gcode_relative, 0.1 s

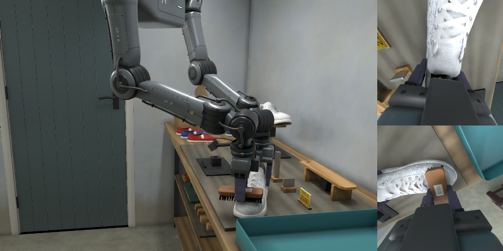R 389 -187 88, -1 15 -99, 6 -99 -15, 35. L 406 -3 60, 0 0 -100, -100 -5 0, 64. Base. Camera 542 -1048 463, -34 92 -21, 94 35 2

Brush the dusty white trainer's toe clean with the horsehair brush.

T1 G91 G1 X0.2 Y-14.1 Z-1.9 A0.0 B0.0 C0.0 S25.5
T2 G91 G1 X0.0 Y0.0 Z0.0 A0.0 B0.0 C0.0 S58.0
